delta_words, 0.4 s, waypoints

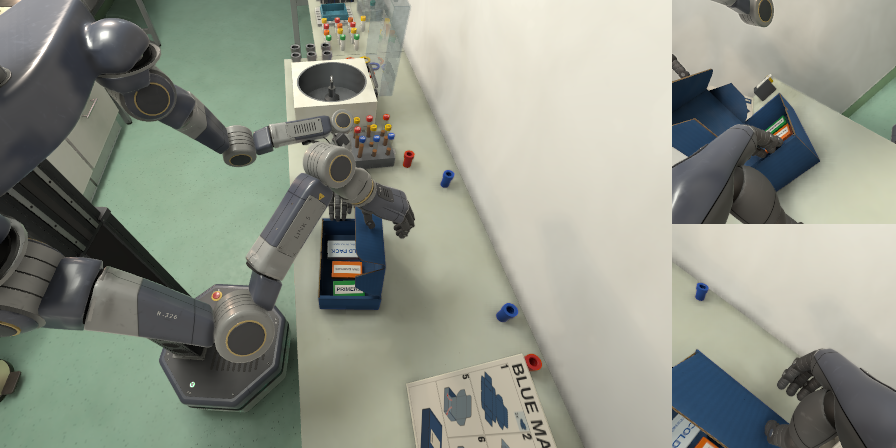R 103 586 407, 3 100 0, 100 -3 8, 39, tips 15 20 124, 21 74 125, 4 74 125, -13 75 122, -27 76 110. L -7 770 601, 0 96 -30, 4 30 95, 96, tips 15 12 123, 21 -108 123, 4 -107 125, -13 -107 122, -28 -105 102. Base. Camera 838, 0 82 57, 100 0 0

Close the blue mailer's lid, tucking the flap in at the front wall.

R left 25 down 37 away 1 tipright 1 close 1t500500500i500500500m500499500r500499500l500500500 L left 1 down 8 away 1 tipaway 2 tipleft 1 close 7t500500500i500496498m500514503r500500500l500500500 B500500500
